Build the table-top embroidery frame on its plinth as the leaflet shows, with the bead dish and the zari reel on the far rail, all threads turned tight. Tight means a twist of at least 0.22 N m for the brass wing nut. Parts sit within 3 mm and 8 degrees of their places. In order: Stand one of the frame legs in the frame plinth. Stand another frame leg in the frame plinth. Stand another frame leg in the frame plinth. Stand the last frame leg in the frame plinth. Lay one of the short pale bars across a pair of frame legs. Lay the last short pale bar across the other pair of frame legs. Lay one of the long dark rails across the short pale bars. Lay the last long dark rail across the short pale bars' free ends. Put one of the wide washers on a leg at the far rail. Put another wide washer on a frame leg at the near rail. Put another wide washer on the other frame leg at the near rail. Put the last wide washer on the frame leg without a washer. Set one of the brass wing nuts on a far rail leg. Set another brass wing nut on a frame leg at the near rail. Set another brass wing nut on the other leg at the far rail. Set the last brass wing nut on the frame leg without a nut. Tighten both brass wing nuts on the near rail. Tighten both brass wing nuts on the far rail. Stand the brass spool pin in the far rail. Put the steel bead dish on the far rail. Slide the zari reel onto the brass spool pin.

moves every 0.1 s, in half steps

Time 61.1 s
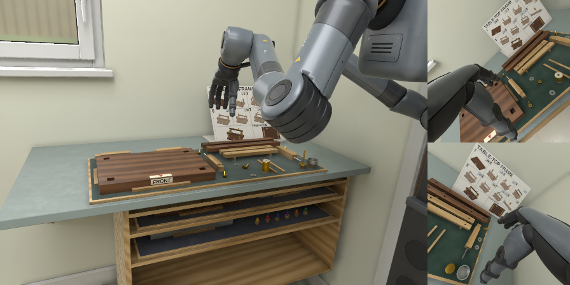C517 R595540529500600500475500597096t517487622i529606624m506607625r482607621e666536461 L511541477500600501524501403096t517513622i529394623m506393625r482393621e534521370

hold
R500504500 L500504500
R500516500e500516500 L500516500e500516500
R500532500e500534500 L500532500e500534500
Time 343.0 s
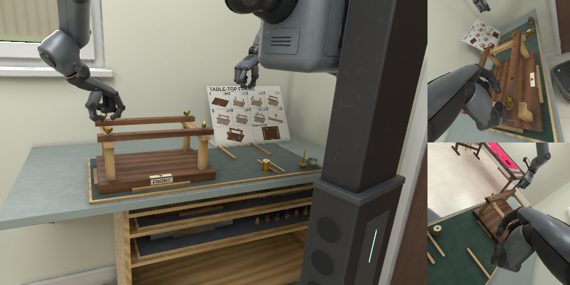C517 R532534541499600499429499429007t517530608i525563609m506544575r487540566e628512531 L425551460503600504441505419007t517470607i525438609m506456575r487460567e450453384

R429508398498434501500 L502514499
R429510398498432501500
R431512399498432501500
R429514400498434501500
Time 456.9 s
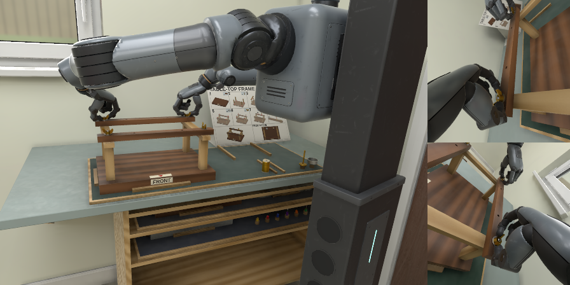C517 R476560532489598515402491485007t516530608i525563609m506544575r487540567e593518548 L406559505478593529447513416008t518471608i525437609m506457575r487459567e446507396

Rt502501499i500497500 L499502503t499497499i500504499
R498504501499504498500t501500499i499495500 L499502503500504500500t500492497i499508496m500500497r500500498
R498504501492524497500 L499504503500522500500t501487494i499513493r500500497
R501504502485546495500i500499500 L499502503500542500500t502485493i499514492m500500497
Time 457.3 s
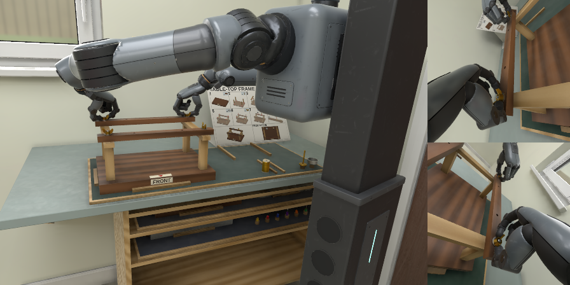C517 R476561532492599512400492497007t516529608i525560609m506544575r487540567e592519547 L406559505480593531438513422005t518469607i525439608m506457573r487459564e446508398

R501504502481556497500t502508498i499495497m500500498r500500498 L502502504499550498500i499512494m500500497r500500497
R503502501481558497500t503513495i499490494m500500497r500500497 L502500504497552499500t501486494i499512494m500500497r500500497
R503502501480558500500t504517493i499487493m500500497r500500497 L503500503496554500500m500500497r500500497
R502502504481558501500i499488493m500500497r500500497 L503502503495554498500m500500497r500500497
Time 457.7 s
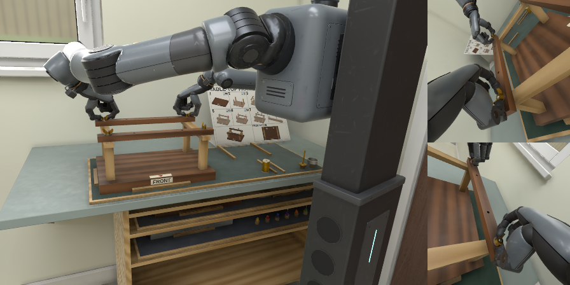C517 R476561531495600500408496538003t513531607i525558608m506544572r487540564e590525544 L406559505493594535414512450004t519468607i525440608m506456569r487459561e444511411

R502502504480560504500t506516493i499488493m500500497r500500497 L503502503492554497500
R503502503481560506500i499487493m500500497r500500497e486526482 L505502502490552498500m500500497r500499497
R503502503483558507500m500500497r500500497 L505502502491540499500
R503502503484558509500 L504500500494528500500m500500497r500499498
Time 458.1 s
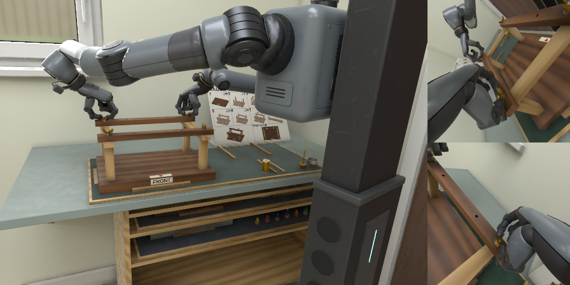C517 R476561531489599489432500573002t509532607i525557608m506544568r487540560e587531540 L407559505504595530403510479003t519468607i525440609m506456566r487458558e445509430

R504502500487560510500t510514494i499489494m500500497r500501497 L504500500
R504502500489560511500t511513494i499490494m500500497
R504502500490560513500t512511495i499491495m500500497e480524474 Lm500499499r500499499
R504504500492560512500t513510496i499492495m500501498r500501499
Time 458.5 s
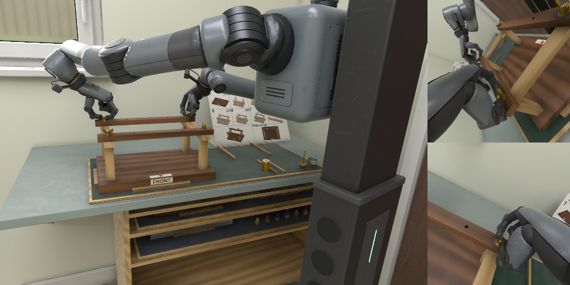C517 R476561530476596489468503595002t510532607i525557609m506544565r487541558e583537534 L407559505505596529402510482004t519468607i525440609m506456564r486458557e446508434

R506504500494560511500m500501498
R506504498495560509500t510509496i499493496r500501499
R504504498497560508500r500501499
R506504498498560505500e458502472
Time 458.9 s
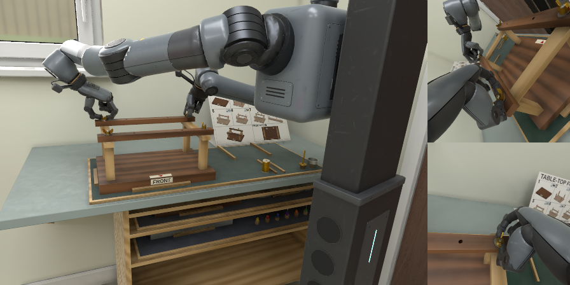C517 R476561530467594498508505600002t509533606i525558609m506545563r486543556e576541526 L407559505504596529402510482004t519468607i525440609m506455563r486457556e446508434

R504502498500546504500t512508497e467490488
R504502500501530502500
Re488496497
R504502500500508500500
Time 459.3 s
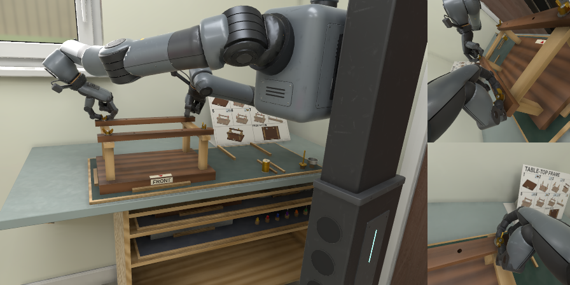C517 R476561530466594504525505597002t510533607i525558609m506545563r486543556e571540525 L407559505504596529402510482004t519468607i525440609m506455563r486457556e446508434

hold
hold
R503502503499476498500t506504499i500495497 L503500501502498499500t500493498i500506497
R503502503500448496500t499500500i500499500 L503502501502494499500t500501500i500501500
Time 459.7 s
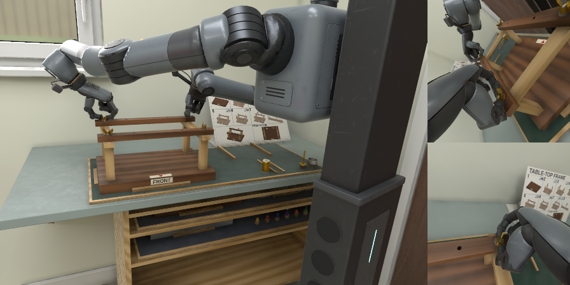C517 R476561530467594500513505599003t511532607i525558609m506545563r486543556e572539526 L407559505504596529402510480004t519468607i525440609m506455563r486457556e446508434

R502502504502444495500t499499500i500501500e545486540 L503502501502492499500i500499500
R502500504502454495500t498499499i500502500 L503502501504488498500t500501500
R501494502502464495500t499498500i500503500 L498500501507462501500i500499500
R500488500500472496500t500497500i501504500 L497494499510434502500e491514371
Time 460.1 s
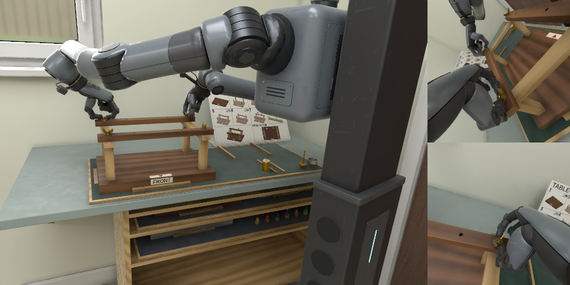C517 R477561531472596491483504598005t510531606i525561609m506545563r486543556e580537533 L407559506497595532408510461006t519469607i525439609m506455563r486457556e445510425

R500478500501480497500t503494501i501508500m500499504r500499504 L498488496510416502500
R500468500t505495501m500500506r500499505 L498482496507404501500i500499500m500500501r500500501
R500470500t505497501i500504500m500500506r500499505 L502480499504406500500t499500500m500501505r500501505e509452388
Rt504499501m500500506r500499505 L504482500503418497500i500499500m500500506r500503506e507440423
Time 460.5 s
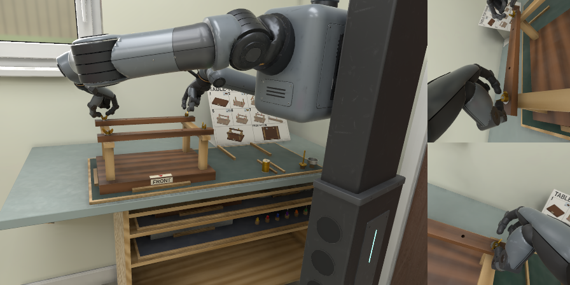C517 R476555531473596490476503597014t514526607i526568609m506544569r487542561e580534535 L405556505478594527445511417006t518469607i525438609m506456565r487458558e445506398

R501496502m500500505r500499505 L502486499500428494500m500500506r500502507e505446455
Rt502500500m500500504r500499504 L500490500499432492500t499500501m500500506r500501505e505466472
L501490502500430489500m500500505r500500504e505502485
Rr500500501 L503492501498430486500e508540492
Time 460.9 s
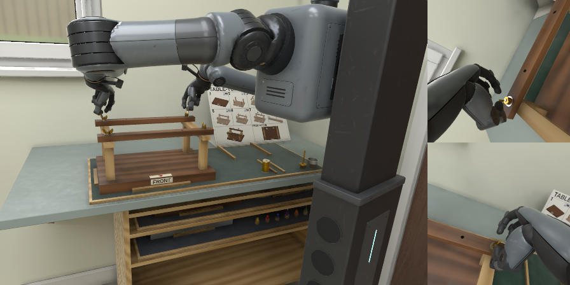C517 R477555531474596490476504597014t517525608i526568609m506544574r487540566e580534535 L406554504476596511502511401006t517470608i525438609m506456574r487460566e446500391

Rm500500501 L502494499499422481500e509564505
L499496498502410475500m500500501
L499500498507400471500
L499500498513396469500
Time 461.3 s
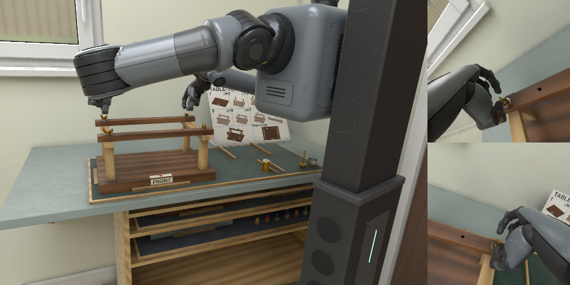C517 R476555531473596490476504597014t517525608i526568609m506544575r487540566e580534535 L406553503493600503565506424006t517470608i525438609m506456575r487460566e447512394

L500500496521396472500
L502500495525396476500
L503502497526398480500
L506502498527396486500e511546545
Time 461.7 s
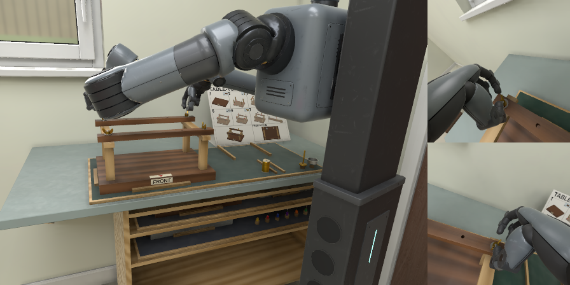C517 R476555531473596490476503597014t517525608i526568609m506544575r487540566e580534535 L407554503503598521600499490006t517470608i525438609m506456575r487460566e450522401

L506502500524396494500e506534556
L504504500520394500500
L505504502513414501500e512526569
L505504502505456502500
